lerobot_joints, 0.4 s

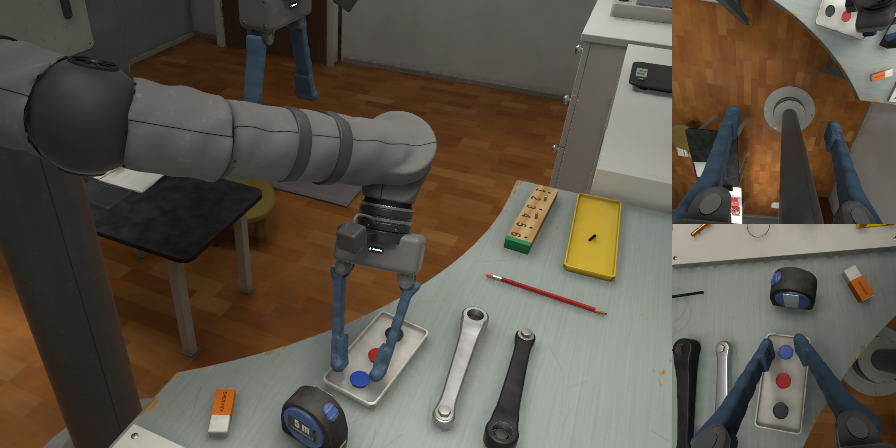R joints 83 -4 -109 55 -142 116 -77, 610 -56 42, 8 -49 -87, -99 -17 0, 30. L joints 96 39 -82 124 -120 120 -135, 397 124 251, 0 0 -100, 0 -100 0, 124. Camera 815 -520 588, -38 73 -56, 89 47 1
{"right_j1.pos": 83.4, "right_j2.pos": -3.9, "right_j3.pos": -109.2, "right_j4.pos": 54.8, "right_j5.pos": -142.2, "right_j6.pos": 115.8, "right_j7.pos": -76.6, "right_grip.pos": 24, "left_j1.pos": 96.1, "left_j2.pos": 39.4, "left_j3.pos": -81.8, "left_j4.pos": 123.9, "left_j5.pos": -120.2, "left_j6.pos": 120.1, "left_j7.pos": -135.4, "left_grip.pos": 100}

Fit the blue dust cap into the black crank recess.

{"right_j1.pos": 82.0, "right_j2.pos": -4.8, "right_j3.pos": -110.7, "right_j4.pos": 52.8, "right_j5.pos": -140.8, "right_j6.pos": 113.1, "right_j7.pos": -75.5, "right_grip.pos": 24, "left_j1.pos": 96.1, "left_j2.pos": 39.4, "left_j3.pos": -81.8, "left_j4.pos": 123.9, "left_j5.pos": -120.2, "left_j6.pos": 120.1, "left_j7.pos": -135.4, "left_grip.pos": 100}
